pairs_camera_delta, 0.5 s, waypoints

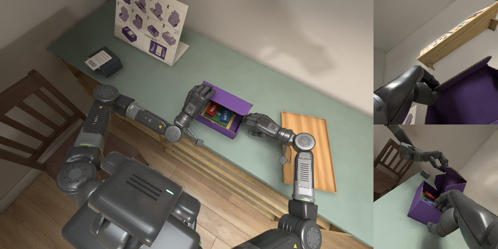R 271 16 808, -46 3 89, -65 -69 -32, 43, tips 15 17 124, 21 75 125, 4 76 125, -12 76 122, -27 78 110. L 99 -130 715, 60 -60 52, -18 54 83, 0, tips 16 -38 124, 22 -52 126, 4 -52 125, -12 -51 122, -27 -50 109. Base. Camera 1602, 5 -40 -91

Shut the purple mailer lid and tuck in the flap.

R: position x=+0 y=+5 z=+8 rotation rx=-1.2 ry=+0.5 rz=-0.4 grip=-15 thumb thumb_x=+0 thumb_y=+0 thumb_z=+0 index index_x=+0 index_y=+0 index_z=+0 middle middle_x=+1 middle_y=-9 middle_z=-1 ring ring_x=+0 ring_y=+0 ring_z=+0 little little_x=+0 little_y=+0 little_z=+0 | L: position x=+17 y=-28 z=-5 rotation rx=-7.2 ry=-5.5 rz=+2.1 thumb thumb_x=+5 thumb_y=-18 thumb_z=-7 index index_x=-1 index_y=+9 index_z=-3 middle middle_x=+1 middle_y=+7 middle_z=-3 ring ring_x=+0 ring_y=+4 ring_z=-2 little little_x=+0 little_y=+0 little_z=+0 | base forward=+0 left=+0 turn_left=+0.0
